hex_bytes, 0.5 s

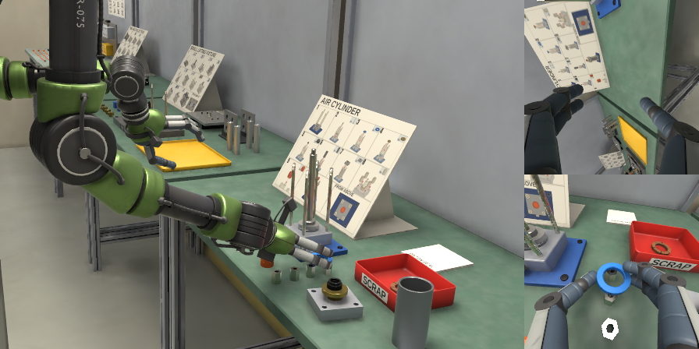R 134 527 1144, 80 47 36, 49 -19 -85, 38, tips 0 -27 145, 12 24 145, -12 32 147. L -168 381 1392, 67 56 48, -64 77 1, 80, tips 0 49 145, 12 -47 147, -12 -48 147. Base. Camera 569, 1 30 95, 100 -4 0

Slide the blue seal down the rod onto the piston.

C5F81F64D800800800D1E8008008008007F38008007EF8018008008008008008005D3800800800800800800800800800800800800
